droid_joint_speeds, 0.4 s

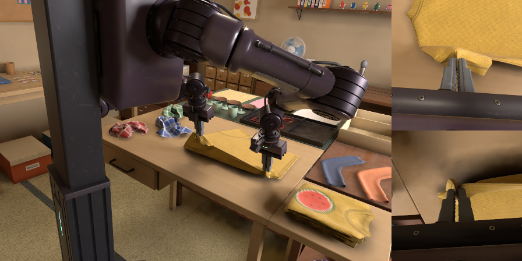R joints 65 46 -93 100 -58 -29 120, 480 -168 835, 25 6 -97, -26 97 0, 5. L joints -6 16 -30 122 -9 -99 61, 387 103 887, 24 8 -97, 33 -94 1, 3. Torso joints 792. Base. Camera -285 -678 1332, 59 71 -39, 78 -62 6

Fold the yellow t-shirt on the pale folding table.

[0.10, -0.27, 0.06, -0.39, -0.33, 0.27, 0.03, 0.94, 0.18, -0.54, 0.53, -0.37, -0.13, -0.15, -0.77, 1.00, 0.001, 0.000, 0.000, 0.000]
